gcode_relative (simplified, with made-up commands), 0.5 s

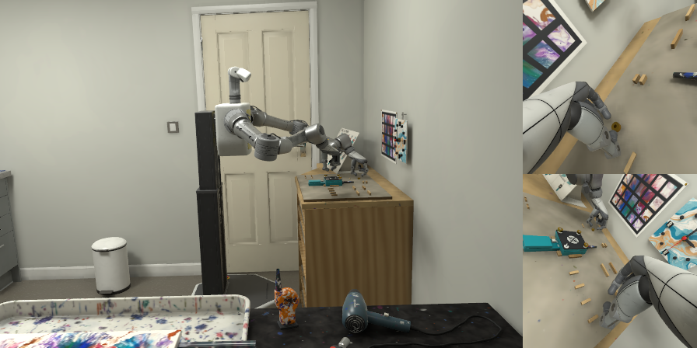R 549 -247 1024, 0 0 -100, 80 59 0, 6, tips 17 35 122, 18 67 124, 7 47 80, -10 44 71. L 761 130 916, 0 0 -100, -88 48 0, 13, tips 16 -30 122, 18 -71 124, 7 -47 80, -11 -44 71. Base. Camera 313 -2492 1437, -5 98 -18, 100 4 -4

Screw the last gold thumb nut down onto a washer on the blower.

T1 G91 G1 X0.0 Y0.0 Z0.0 A0.0 B0.0 C0.0 S6.1
T2 G91 G1 X-0.3 Y-1.2 Z-15.3 A0.0 B0.0 C0.0 S13.1
